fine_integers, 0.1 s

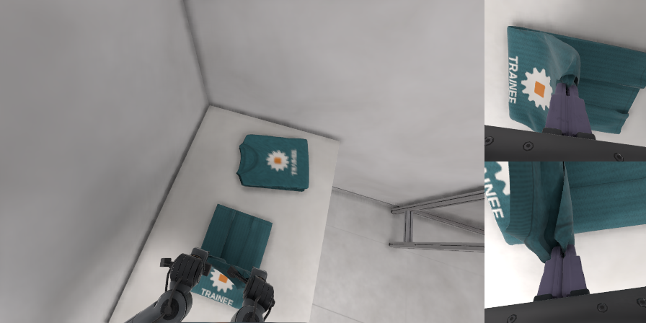R 80 -44 154, 1 0 -100, 95 -32 0, 4. L 142 144 202, 0 0 -100, 95 -31 0, 3. Base. Head 0 69. Camera 216 0 1005, 36 0 -93, 0 -100 0
8039,-4402,15421,25458,18362,72,447,14230,14393,20217,25412,18450,-1,253,0,0,0,6,12002

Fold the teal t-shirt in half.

7918,-4395,15413,25456,18366,53,0,14128,14427,20210,25422,18453,6,0,3347,-1245,-2,3,12003
